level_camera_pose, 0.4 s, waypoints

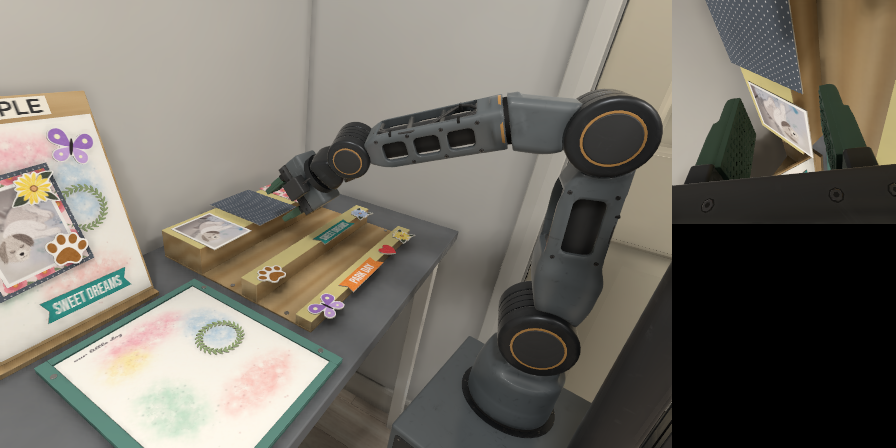R -74 303 680, -62 69 38, 58 72 -37, 50. Base. Camera 416, 4 45 89, 100 -8 0
R482576420438569538558572463050 B500500500

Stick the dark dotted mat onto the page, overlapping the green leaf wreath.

R480581431435564541554577465050
